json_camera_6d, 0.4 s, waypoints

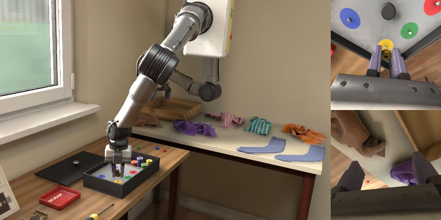R -30 -72 1952, -6 96 26, 79 -11 60, 94. L -179 237 1236, -6 96 26, 100 4 8, 19. Base. Camera 638, 6 -96 -26
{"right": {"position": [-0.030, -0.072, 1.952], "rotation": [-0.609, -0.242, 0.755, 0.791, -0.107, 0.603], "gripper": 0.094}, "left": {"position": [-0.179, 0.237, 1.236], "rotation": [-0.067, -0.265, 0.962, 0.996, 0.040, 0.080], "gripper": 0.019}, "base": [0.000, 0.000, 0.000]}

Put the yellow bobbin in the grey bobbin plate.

{"right": {"position": [-0.030, -0.071, 1.953], "rotation": [-0.609, -0.242, 0.755, 0.790, -0.107, 0.603], "gripper": 0.094}, "left": {"position": [-0.179, 0.243, 1.238], "rotation": [-0.066, -0.264, 0.962, 0.996, 0.040, 0.080], "gripper": 0.000}, "base": [0.000, 0.000, 0.000]}
